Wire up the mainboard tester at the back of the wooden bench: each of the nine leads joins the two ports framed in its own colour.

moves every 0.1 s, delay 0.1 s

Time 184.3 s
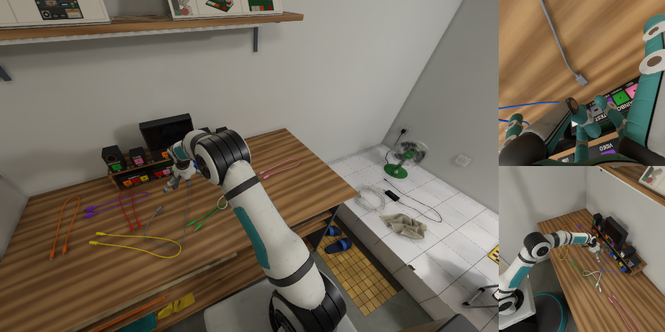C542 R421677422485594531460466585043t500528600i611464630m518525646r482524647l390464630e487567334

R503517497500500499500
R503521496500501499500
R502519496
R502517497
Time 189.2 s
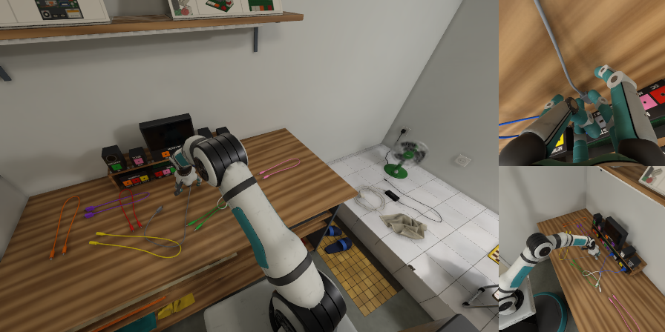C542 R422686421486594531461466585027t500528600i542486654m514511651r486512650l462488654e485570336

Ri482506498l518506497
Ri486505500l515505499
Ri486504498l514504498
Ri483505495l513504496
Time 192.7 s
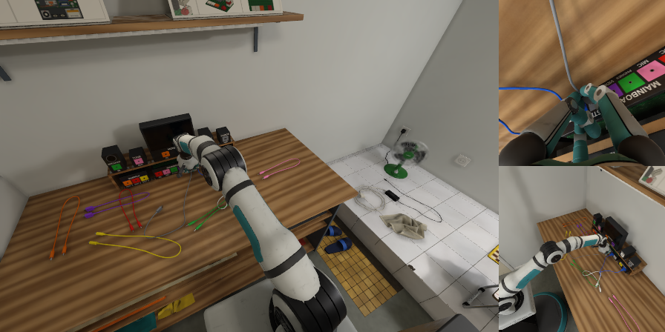C542 R420682444485594530461467586027t500528600i509497647m514512651r486512650l491497648e484586346

R499502505
R499499504
R499499503
R500498503
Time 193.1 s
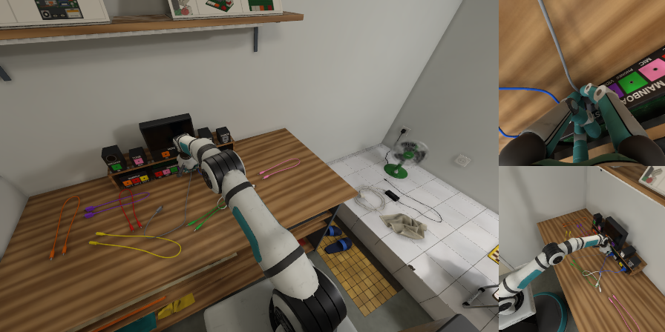C542 R419683446485594530461467586027t500528600i509497647m514512651r486512650l491497648e483591347

R500498503
R500499503i498501499l503502499
R499499503i498503499l504503498
R499498503i497504498m488499497r512499497l505504497
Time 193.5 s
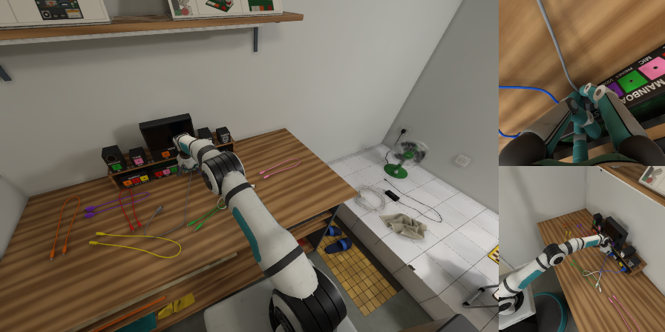C542 R418683447486594530461467586026t500528600i508496647m514510651r486510650l491496648e483593348

R499498504i496505497l506505496
Ri495507496m487500497r512500497l506507495
Ri495508495r512501497l506508494
hold
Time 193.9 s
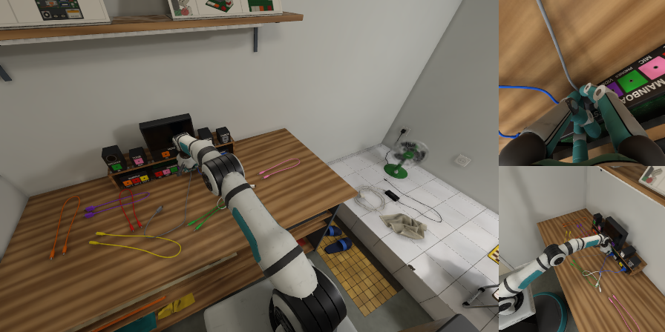C543 R413687441486594530461467586025t500528600i508496647m514509650r486509650l492496647e478598342

hold
hold
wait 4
R499498503
hold
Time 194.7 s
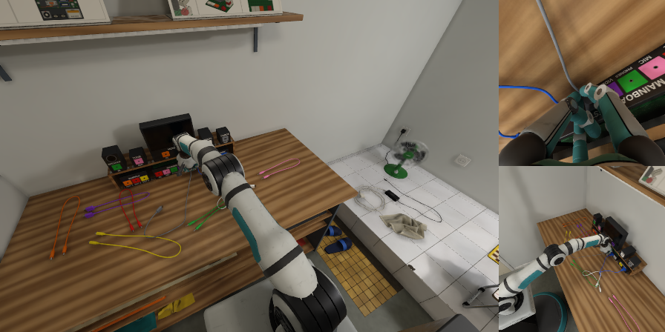C543 R413687441486594530461467586025t500528600i508496646m514509650r486509649l491496646e478598342

R498498503
R498498504
hold
R499497505
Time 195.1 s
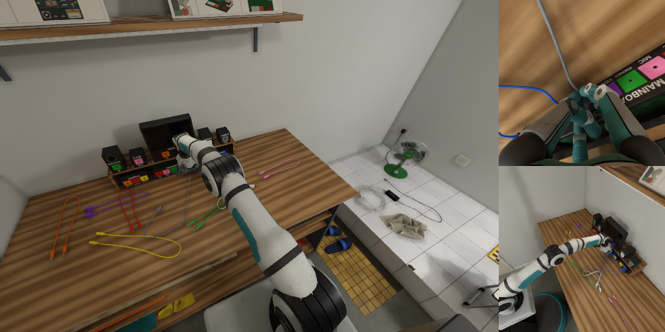C543 R413687441486595529461467586025t500528600i508497646m514509650r486509649l491496646e477598342

R499497506
R499498506
R499498506i499502500l502503500
R499498506502500501500i498503500l503504500
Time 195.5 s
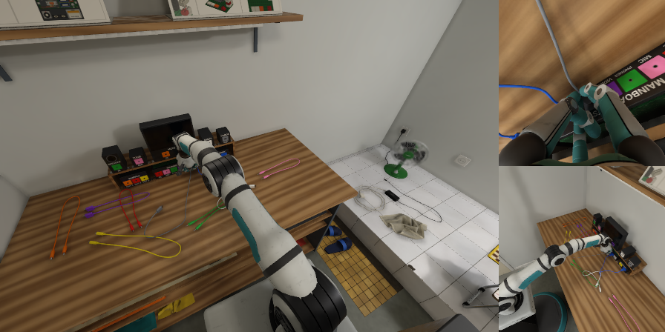C543 R413687442486595529461468586025t500528600i508496646m514508650r486508649l491496647e477600343

R499498505i498505501l504506500
Ri497509499m487503498l505510498
Ri497512498l506513496
R499498505i497515495l506516493
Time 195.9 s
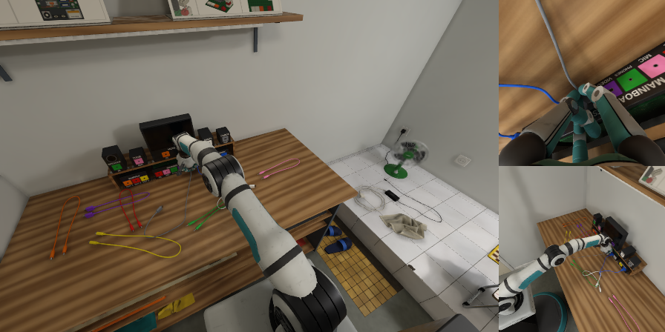C543 R413687442486594530461467586024t500528600i508494648m514508650r486508649l492494649e477600343

R498497506
R498497507
R497497508
hold
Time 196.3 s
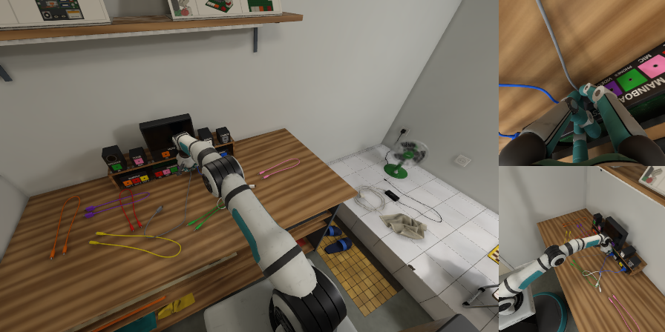C543 R413687442486595530461467586025t500528600i508496648m514508650r486509649l492496648e477600343

hold
R498499506i499501499l501501498
Ri499502498l502502497
Ri499503497l502503496
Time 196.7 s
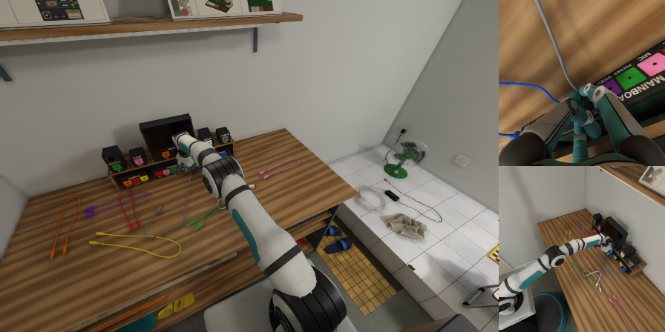C543 R412686443486594530461467586025t500528600i508495647m514509650r486509650l491495648e477601343

Ri499507496l504507495
Ri498511496m488504499r512502498l506510495
R501499502i497514497r512503498l507513495
R501499500
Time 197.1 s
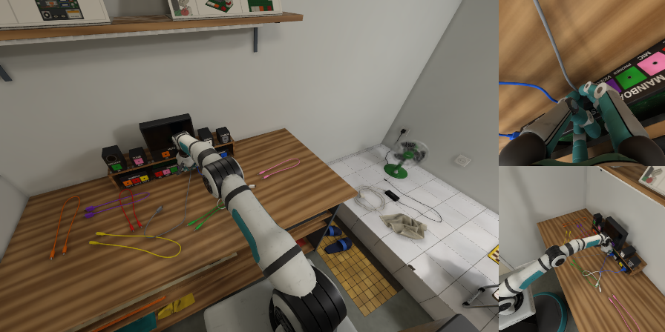C543 R412686443486594530461467586024t500528600i509494646m514507650r486508649l491494646e477601343

R502499498
R502499498
R502499497
R502499496
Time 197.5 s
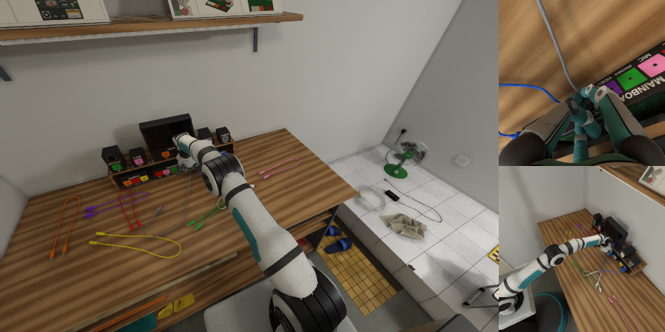C543 R413686442486594531461466586028t500528600i509499647m514512652r487513650l492500646e478598342

R502499497
Ri499495501l501495501
Ri498489501l502489502
Ri497485501l502485502
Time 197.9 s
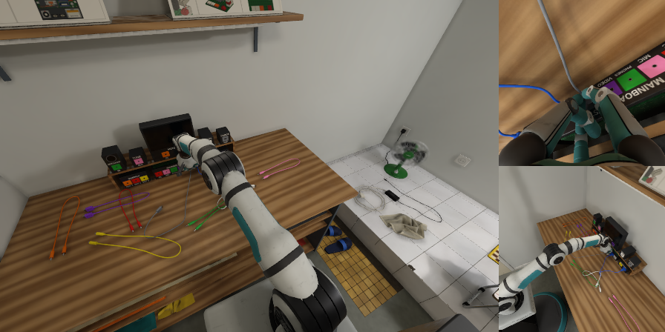C542 R418683447485594531461466585030t500528600i508501646m514514653r486515651l492501646e483592348

Ri509490501m504505501r497504501l490493501
Ri511496501m505511500r494510500l488499501
Ri513501501m504512501r495511500l487503501
Ri510502499m504512500r496512499l489502499
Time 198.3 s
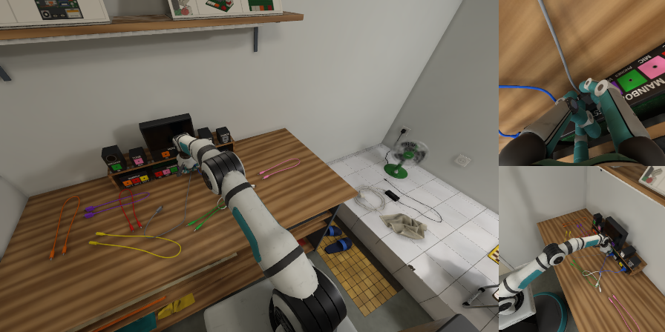C542 R418683447485594531461466585037t500528600i514490648m517519653r483520651l485493648e483592348

Ri506502499m504508499r498506498l495500499
Ri503501499m503504498r500500497l498499499
Ri501501500m504504498r499500497l500499500
Rm505506498r499499496
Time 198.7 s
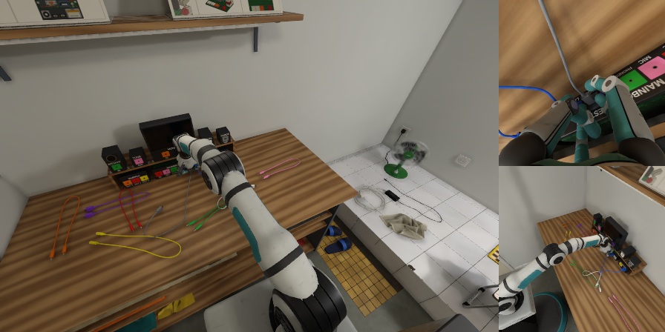C542 R418683447485594531461466585045t500528600i522492647m519526651r482525648l478494647e483592348

Rm505507497r500499498
Rm503506497r501499500
R500498500500500500500m500504497r501500502
Rm497503500
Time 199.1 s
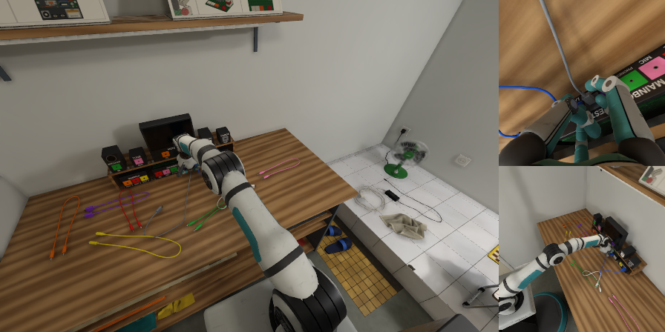C542 R418684447485594531461466585044t500528600i522493647m521525647r482524646l478493647e483592348

Rm495502503
R501497500m491498502
R502494499m489495501
R504489496m492495502
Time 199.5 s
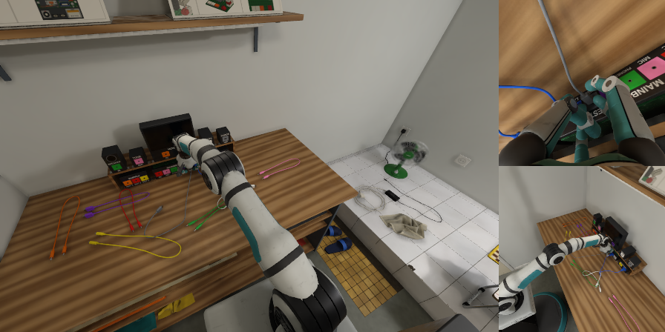C542 R418683447485594531460466585042t500528600i522493647m516524647r482524648l478493647e483592348

R505482492m502499501
R506476490m507503500
R507472487m508504498r500500499
R509472484500501500500
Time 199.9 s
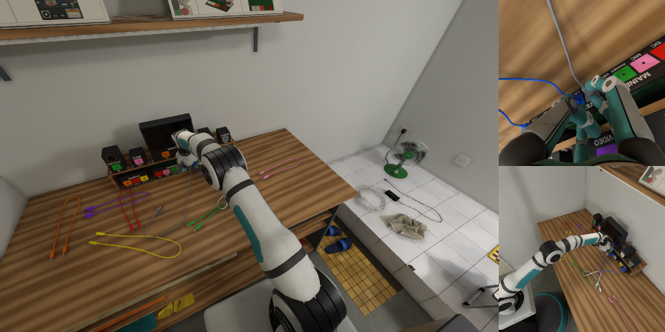C542 R420675443485594531461466585040t500528600i522493647m514522648r482524648l478493647e484585345

R512478485499506500500r500501499
R518486488497513501500
R529491488496520501500
R540493487495525500500
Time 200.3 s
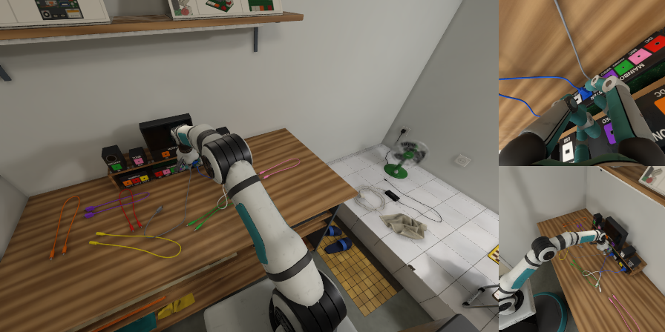C542 R426667438488595530473468591043t500528600i522493647m518524647r483525647l478493647e488573341

R547495486495528499500
R550497487496529499500
R552499487496529499500
R553501487497529499500
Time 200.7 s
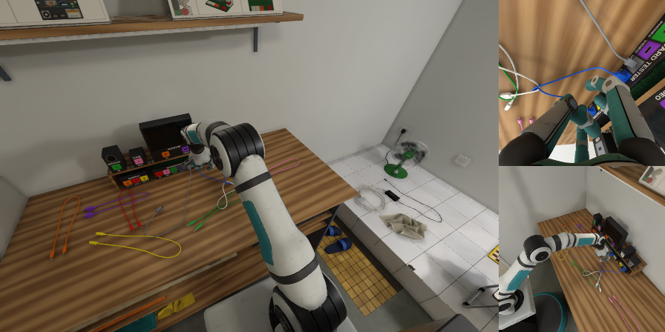C542 R446666432501596527512473596043t500528600i522493647m518524647r482525647l478493647e494564337

R554503488498530498500
R553503489499530498500
R553504489500530497500
R552506490500530497500
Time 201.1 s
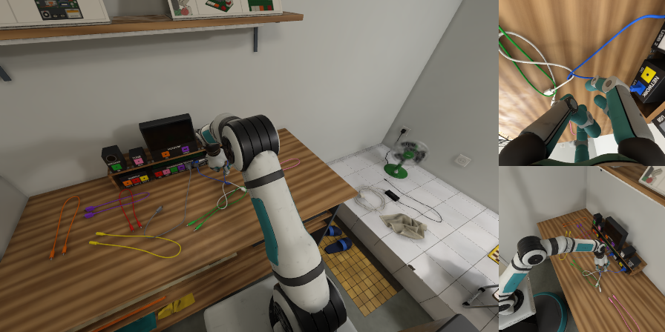C542 R469668427514597521552475582043t500528600i522493647m518524647r482525647l478493647e501558335

R550507490501530497500
R549509491502530497500
R545511491503530497500
R539513493503528496500
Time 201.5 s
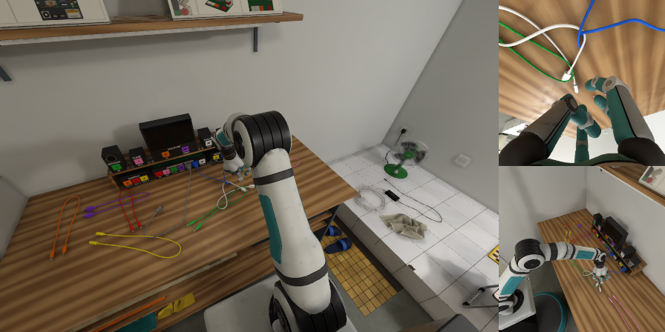C542 R491671423525596514581471551043t500528600i522493647m518524647r482525647l478493647e507555335

R526512495503521496500
R513510497502514497500
R505505498
R502501499
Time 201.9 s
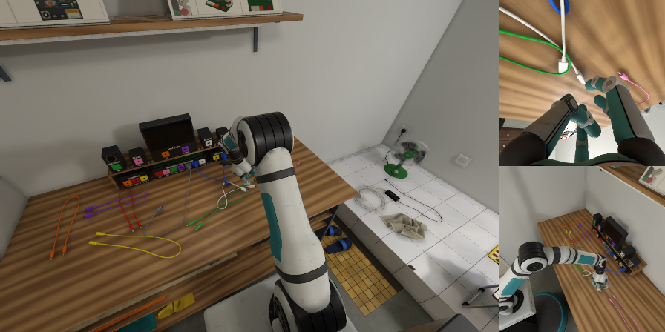C542 R500676421533594509590466526043t500528600i522493647m518524647r482525647l478493647e509557338

hold
hold
Ri513496500m494492500r506491500l487495500
Ri515495501m493490500r507490501l486495501
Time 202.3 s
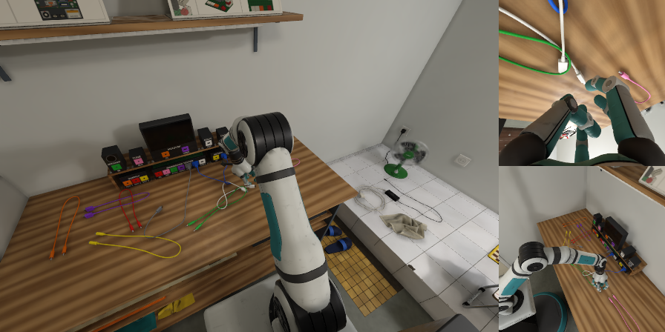C542 R500676421533594509590466526043t500528600i522493647m518524647r482525647l478493647e509557338

Ri526492506m493490500r507489500l474491506
Ri526492504l474491504
Ri526491502l473491502
Ri527491498l473491498
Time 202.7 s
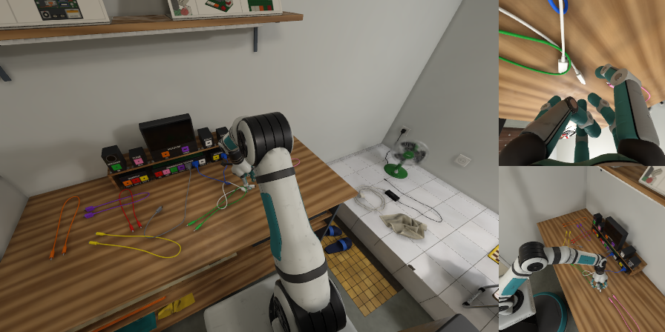C542 R500676421533594509590466526026t500528600i549484651m511514647r490514647l451484652e509557338

Ri527491496l473491496
Ri527491494l473492494
Ri526492491l474492491
Ri525492488l475492488
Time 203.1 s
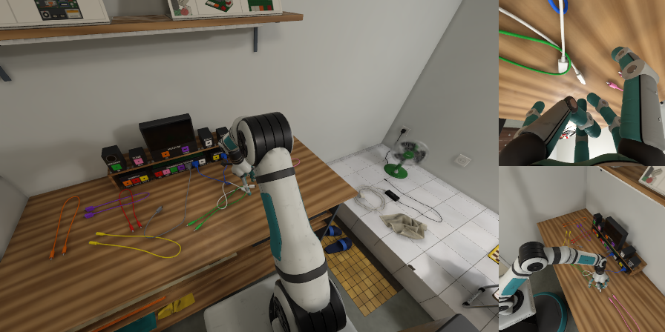C542 R500676421533594509590466526025t500528600i580474647m510514647r490513647l419474648e509557338

Ri524492486l476492486
Ri520493487l480494486
Ri513496491
R500497499498495501500i506498495l494498495
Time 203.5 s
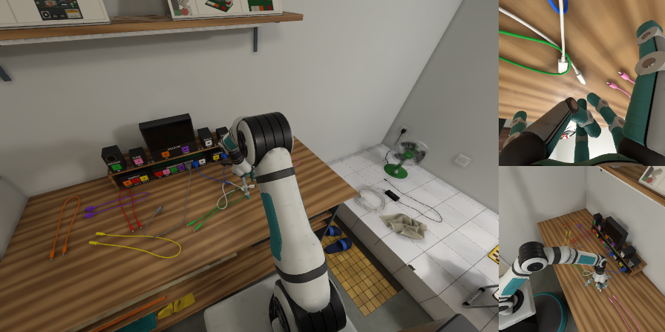C542 R500676421533594509590466526025t500528600i608465633m510514647r490513647l392465633e509557338

R498494497495488502500l498499498
R494492493493481503500
R490492490492476504500
R487493488491473504500
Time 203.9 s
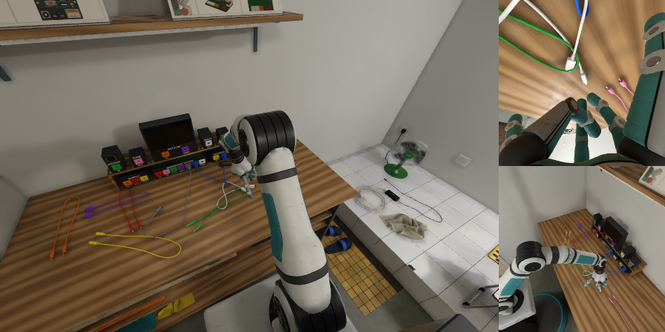C542 R498674419528596508584471547025t500528600i611464630m510514647r490513647l389464630e509556336

R486494487491472504500
R485495486491472505500
R484496485492472505500
R483497484493471505500
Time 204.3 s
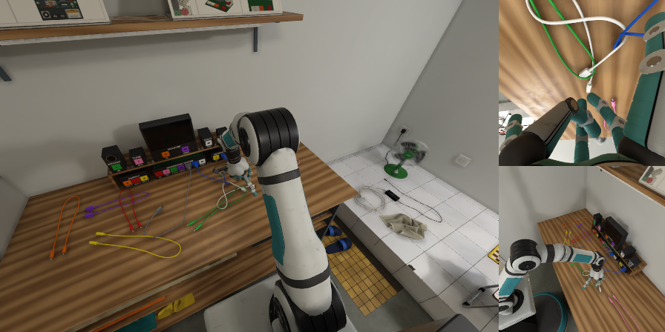C542 R492672414520598506562482576025t500528600i611464629m510514647r490513647l389464629e510552333

R482496484493471505500
R482497483493471504500
R482497484494471505500
R481497483495471506500
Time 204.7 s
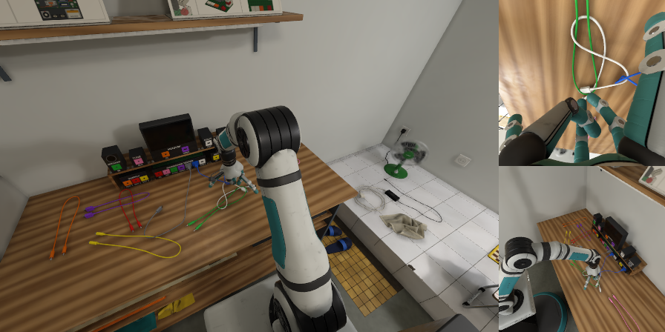C543 R478675400511599502520495598025t500528600i611464629m510514647r490513647l389464629e504553322

R481498482495470506500
R481499483496470505500
R481499483497470506500
R481499483497470506500
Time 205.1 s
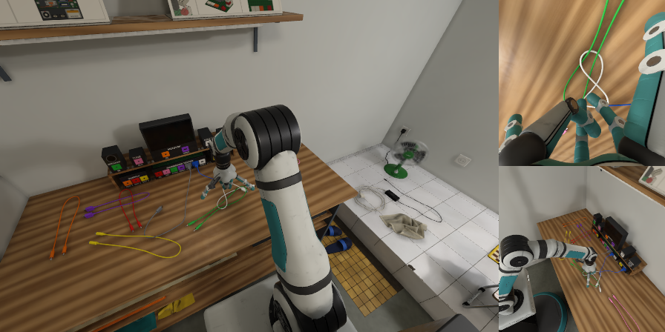C543 R469674393503600499476502597025t500528600i611464629m510514647r490513647l388464629e503551319

R481499483497470506500
R481499482498470507500
R481499482499470507500
R481500483499471507500
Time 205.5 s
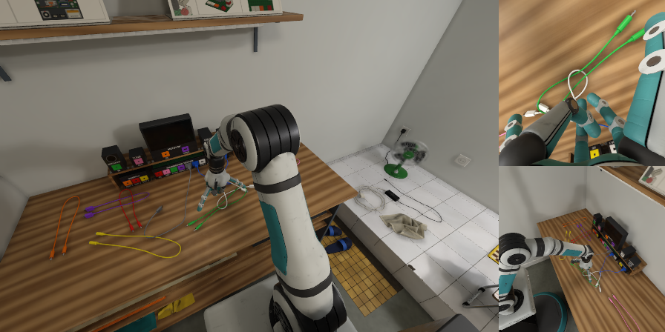C542 R465671392495600495435500576025t500528600i611464629m510514647r490513647l388464629e507547324

R481501483499471507500
R482501483500470507500
R482501484501470508500
R482501484501471508500
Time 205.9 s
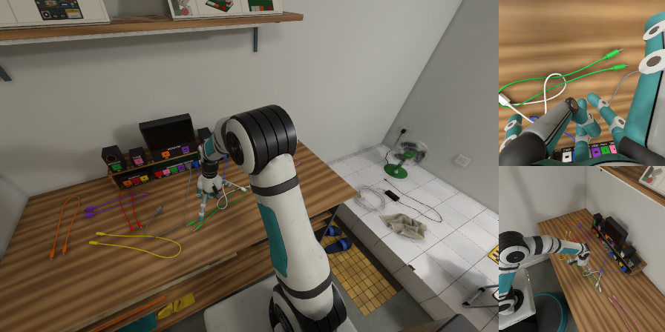C542 R456671384488599491409493541025t500528600i611464629m510514647r490513647l388464629e505546322

R482502484501472508500
R483503484502472508500
R484503485502472509500
R485503486503472509500
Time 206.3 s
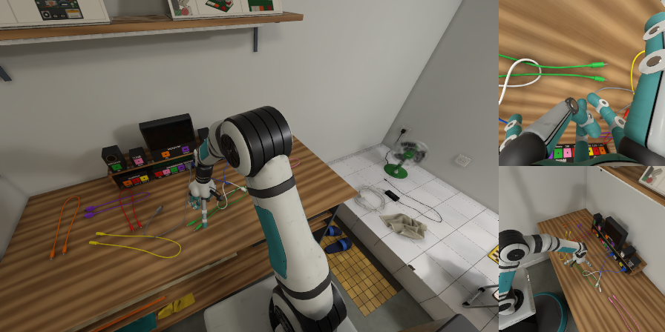C543 R443676371481597487402481500025t500528600i611464629m510514647r490513647l388464629e498550314

R486504487503472509500
R488505488503473509500
R490506490504475509500
R494507494503481507500
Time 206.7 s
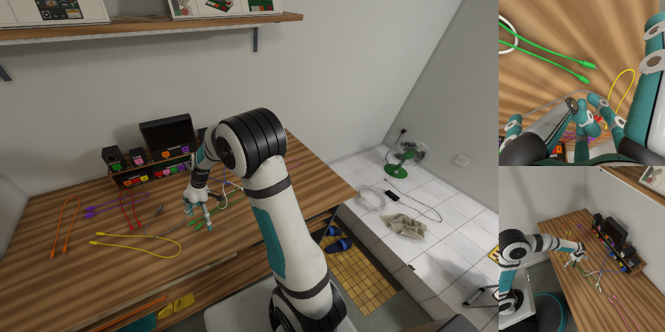C543 R436678366475595482413470461025t500528600i611464629m510514647r490513647l388464629e496551315

R498505497502487505500
R500502499501494503500
hold
hold
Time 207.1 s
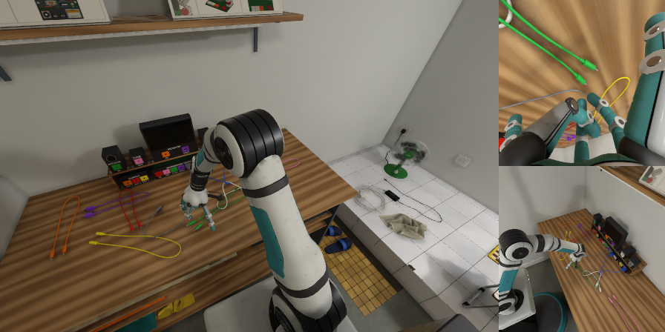C542 R440677371472594480423466446025t500528600i611464629m510514647r490513647l388464629e500549323

Rm504506500r495507500
hold
Rr496506500
Rm502503500
hold
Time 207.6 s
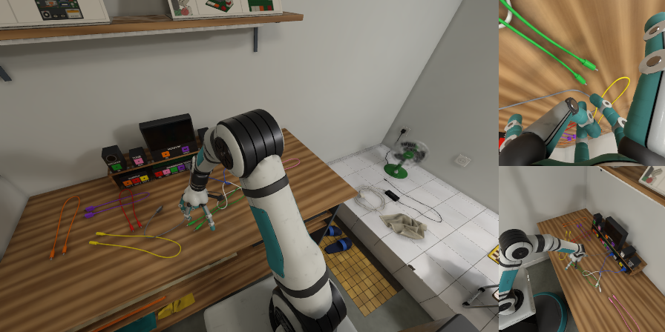C543 R435680365472594480423466447032t500528600i611464629m513518647r487518647l388464629e495552316

hold
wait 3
R503508501
R504517502
R504521503500499500500
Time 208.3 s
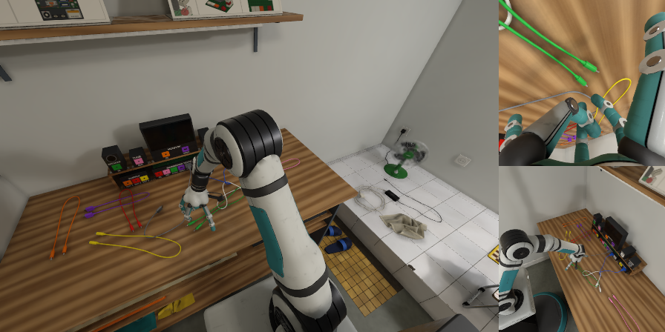C543 R435683365472594480422466447035t500528600i611464629m514520647r486520647l388464629e495552317

R503519502501499501500
R503517501
R502515500
R501512500
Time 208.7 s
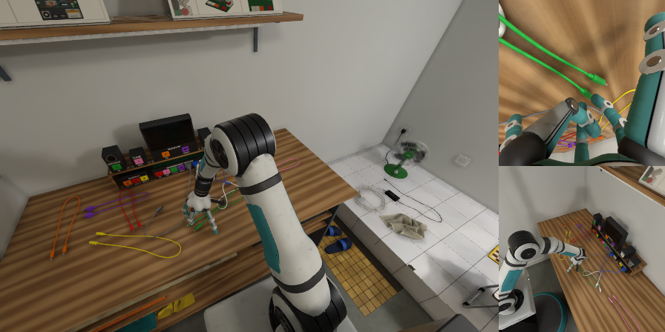C542 R441688372472594480424466445035t500528600i611464629m514520647r486520647l388464629e498553328

R501507499
R501504499
R501502499
R501500500
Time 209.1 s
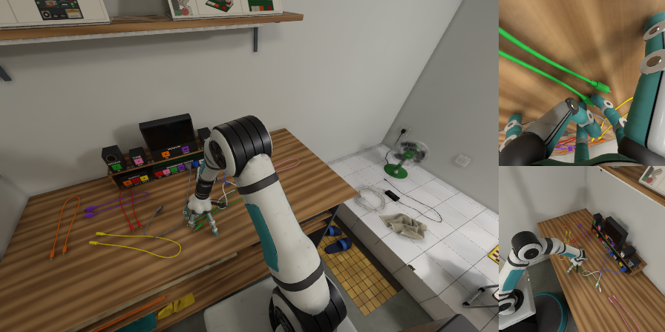C543 R436695366472594481423466446035t500528600i611464629m514520647r486520647l388464629e491559323

hold
R501499500500500500500
hold
Rm494492500r506492500
Rm493490500r507491500
Rr507491500
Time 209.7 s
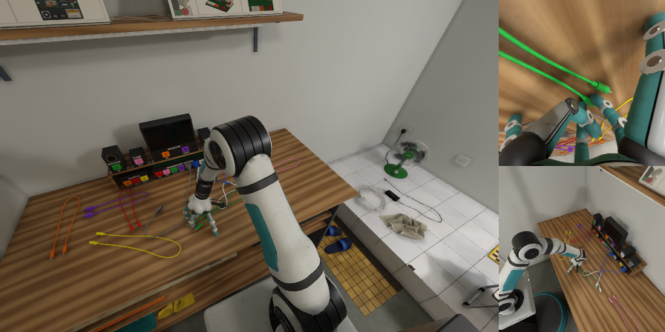C543 R436695366472594480423466446034t500528600i612464629m514519647r486519647l388464629e491559323

Rm493490499r507491499
Rm492491499r508491499
Rm491491498r509492498
Rm489490496r512490495
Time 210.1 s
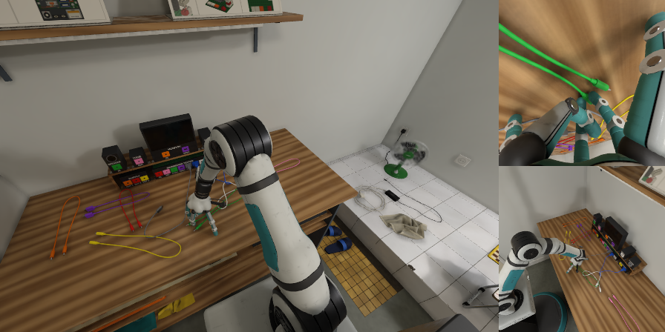C543 R436694366471594480423465446025t500528600i612464629m512514651r490512650l388464629e491559323

hold
Rm488491494
Rr510496496
Rm488490494r509497497
Rr509498497
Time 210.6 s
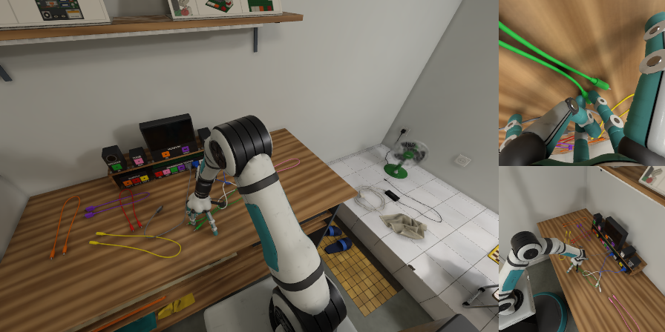C543 R436694366471594480423465446023t500528600i612464629m512513652r491508650l388464629e491559323

Rm488490493
Rm488489493
R502503499
R503500499
R503497499
R502492499m488491494
R501488499m489494496r510500498
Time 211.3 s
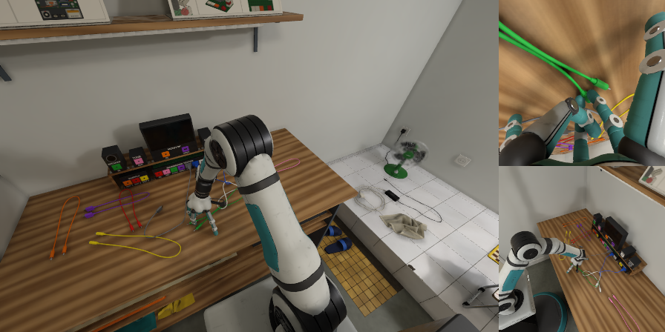C543 R436693366472594480423465446020t500528600i612464629m512509651r491507650l388464629e492558322

R501486499
R501487499r510500497
R501489500
R501493500m490495497
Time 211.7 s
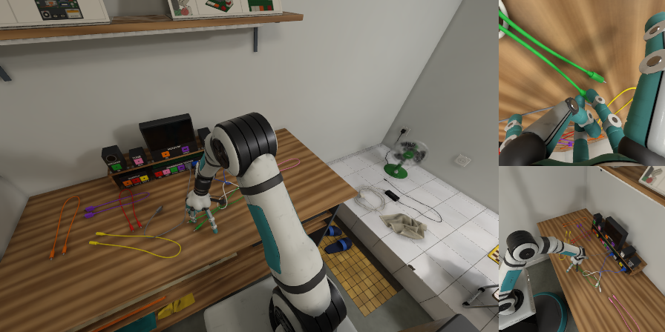C543 R436688366472594481423466446020t500528600i612464629m512508652r491506650l388464629e493555320

hold
hold
hold
hold
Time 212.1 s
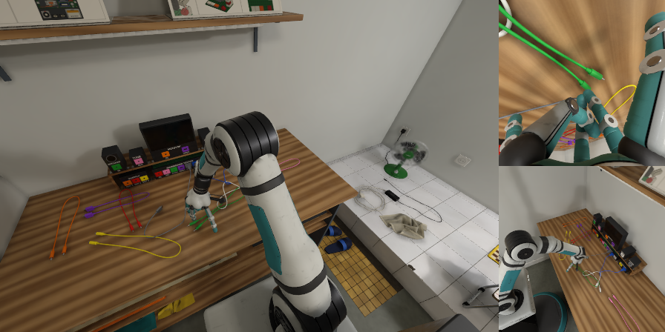C543 R436687366472594481423466446014t500528600i612464629m507505651r495506648l388464629e494555319

Rm505511503r493510502
hold
Rm505511502r493510501
Rm506510501r493509500
Rm507510501r494508500
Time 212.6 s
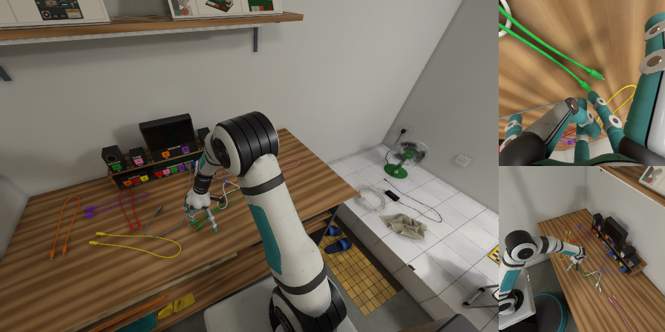C543 R436687366472594481423466446028t500528600i612464629m512515653r489515650l388464629e494555319

Rm507510500r497504498
Rm506508499r499501497
Rm502504498
Rm499499497
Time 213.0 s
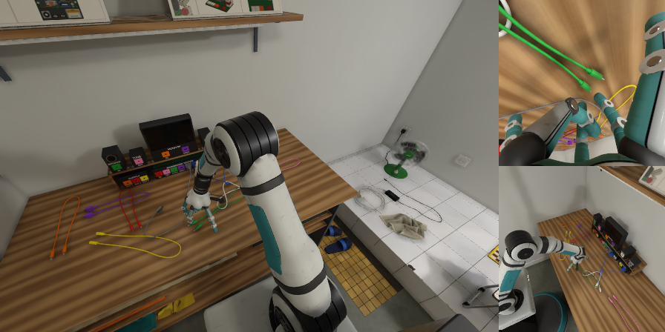C543 R436687366472594481423466446040t500528600i612464629m519525653r486520647l388464629e494555319

Rm497496496
Rm496494495
hold
R502500499
R504504499
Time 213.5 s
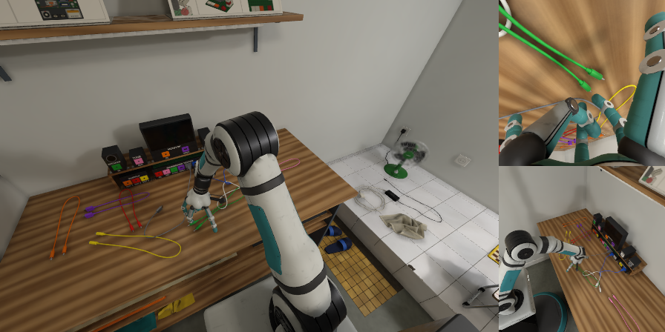C543 R436687366472594481423466446036t500528600i612464629m515520647r485520646l388464629e494555319

R507509500
R506513500
R503514500500501500500
R501511499
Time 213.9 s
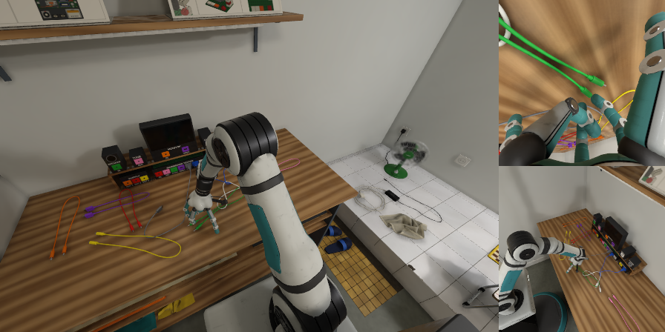C543 R438690366472594480423466446035t500528600i612464629m514519646r485520646l388464629e493556321

R501507499
R501504500
R502502500
hold
